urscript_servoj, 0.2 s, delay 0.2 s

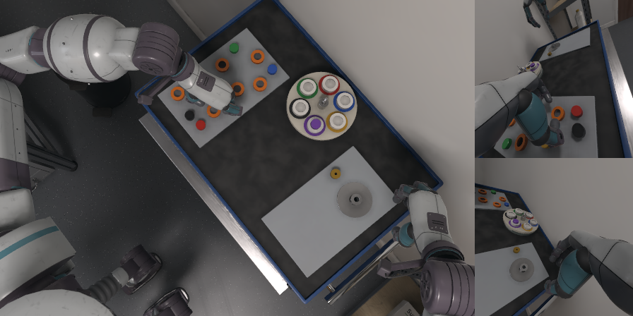R joints 144 57 -92 102 97 -65 12, 770 -225 155, 1 1 -100, 82 57 1, 46, tips 21 25 153, 34 92 155, 9 91 155. L joints 97 68 -48 121 95 -72 -8, 631 246 31, 1 0 -100, -55 84 0, 27, tips 24 -25 134, 25 -91 135, 8 -54 93. Torso joints 333. Base. Camera 486 -25 1042, 10 13 -99, 77 -63 0
servoj([2.5078, 0.9984, -1.6076, 1.7775, 1.6854, -1.1386, 0.2035]) # right
rq_move(155) # right
set_thumb([0.021, 0.025, 0.153]) # right
set_index([0.034, 0.092, 0.155]) # right
set_middle([0.009, 0.091, 0.155]) # right
servoj([1.6943, 1.1868, -0.8432, 2.1036, 1.6505, -1.2628, -0.1354]) # left
rq_move(198) # left
set_thumb([0.024, -0.025, 0.134]) # left
set_index([0.025, -0.091, 0.135]) # left
set_middle([0.008, -0.054, 0.093]) # left
set_torso([0.333])
set_base([0.000, 0.000, 0.0000])

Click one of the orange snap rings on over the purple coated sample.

set_thumb([0.021, 0.024, 0.153]) # right
servoj([1.6847, 1.1889, -0.8458, 2.1066, 1.6444, -1.2552, -0.1360]) # left
rq_move(196) # left
set_thumb([0.024, -0.025, 0.133]) # left
set_index([0.024, -0.091, 0.135]) # left
set_middle([0.008, -0.055, 0.092]) # left
